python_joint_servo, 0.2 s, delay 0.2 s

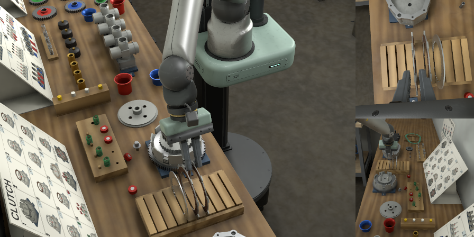R joints 45 29 9 98 16 36 -50, 538 -329 136, 38 0 -92, 0 -100 0, 14. Torso joints 484. Base. Camera 1284 -608 1024, -69 23 -68, 36 93 -5
arm.servo_j([0.791, 0.510, 0.154, 1.710, 0.282, 0.633, -0.869])
arm.gripper.move(0.014)
torso.move(0.484)
base.move(0.000, 0.000, 0.000)

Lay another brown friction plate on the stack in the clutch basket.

arm.servo_j([0.789, 0.502, 0.151, 1.704, 0.280, 0.647, -0.864])
arm.gripper.move(0.000)
